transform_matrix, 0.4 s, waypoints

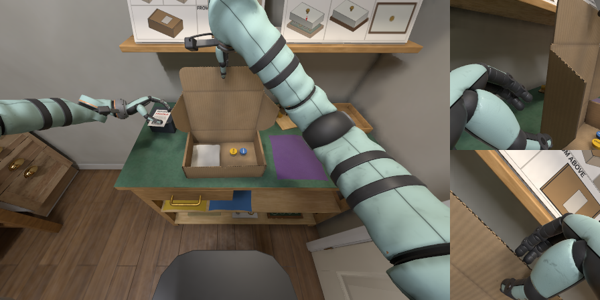R 614 6 335, 22 1 -98, 97 2 22, 29, tips 13 18 105, 18 60 105, 4 60 105. L 584 218 193, -20 -82 -54, -86 41 -30, 41, tips 13 -12 104, 18 -66 105, 3 -66 105. Base. Head 0 43. Camera 155 2 537, 62 0 -79, 0 -100 0
right matrix: -0.022 0.975 0.222 0.614 1.000 0.021 0.008 0.006 0.003 0.222 -0.975 0.335; gripper: 0.029; thumb: 0.013 0.018 0.105; index: 0.018 0.060 0.105; middle: 0.004 0.060 0.105
left matrix: -0.468 -0.861 -0.196 0.584 -0.405 0.406 -0.819 0.218 0.785 -0.304 -0.539 0.193; gripper: 0.041; thumb: 0.013 -0.012 0.104; index: 0.018 -0.066 0.105; middle: 0.003 -0.066 0.105
base: 0.000 0.000 0.000
head: -0.002 0.751

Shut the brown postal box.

right matrix: -0.023 0.977 0.212 0.616 1.000 0.022 0.008 0.006 0.003 0.212 -0.977 0.331; gripper: 0.028; index: 0.018 0.059 0.105
left matrix: -0.258 -0.920 -0.296 0.595 -0.448 0.385 -0.807 0.202 0.856 -0.076 -0.511 0.212; gripper: 0.049; thumb: 0.013 -0.008 0.104; index: 0.017 -0.070 0.105; middle: 0.003 -0.070 0.105
head: -0.003 0.751
